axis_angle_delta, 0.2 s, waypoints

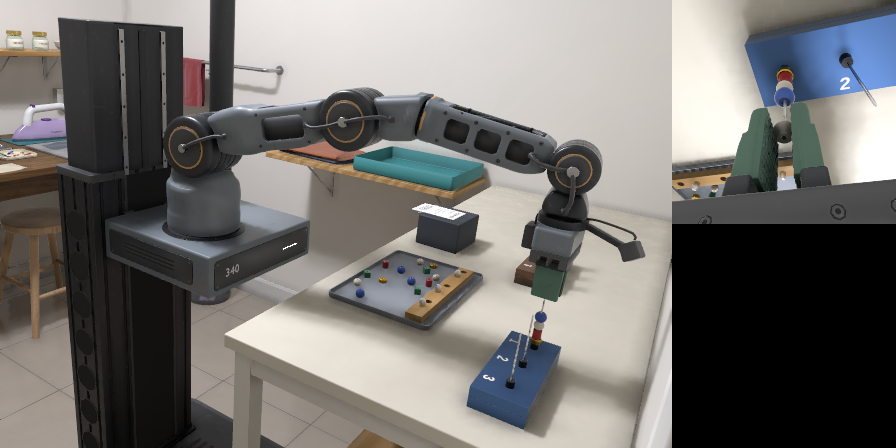R 693 86 138, -1 0 -100, -1 -100 0, 14. Base. Camera 829 -760 477, -50 81 -32, 84 54 8

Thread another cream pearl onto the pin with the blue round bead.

position: 0.0 0.0 -0.6; gripper: 1.0
base: 0.0 0.0 0.0
